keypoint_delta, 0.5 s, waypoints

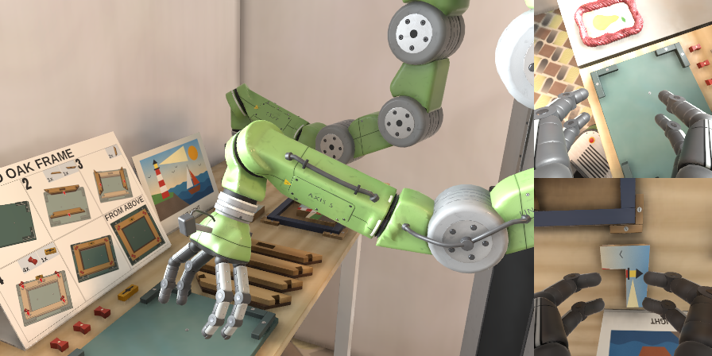R -53 509 1280, 1 100 0, -42 0 -91, 48, tips 18 -32 130, 18 32 130, -18 32 130, -18 -32 131. L -95 438 627, -34 88 -33, -69 0 72, 91, tips 18 54 147, 18 -53 147, -18 -54 147, -18 54 147. Base. Camera 570, 1 34 94, 100 -2 0

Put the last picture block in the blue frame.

R470517485499500505494500498t500500500i500499500m500499500r500501500 L500500500497500503503500497t500499500i500500500m500500500r500500500 B500500500
